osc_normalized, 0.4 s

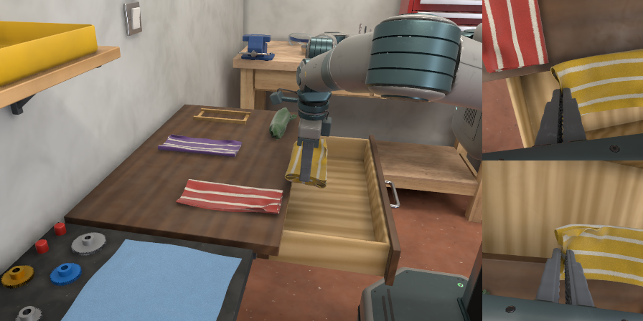R 515 -20 867, 2 11 -99, 0 99 11, 8. L 516 189 866, 2 -10 -99, -1 -99 10, 3. Base. Camera 492 1058 1333, 19 -88 -45, -98 -21 1

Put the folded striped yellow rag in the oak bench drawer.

[-0.171, 0.097, -0.079, 0.000, 0.000, 0.000, 0.93, -0.170, 0.096, -0.075, 0.030, 0.005, 0.000, 0.99, 0.000, 0.000, 0.000]
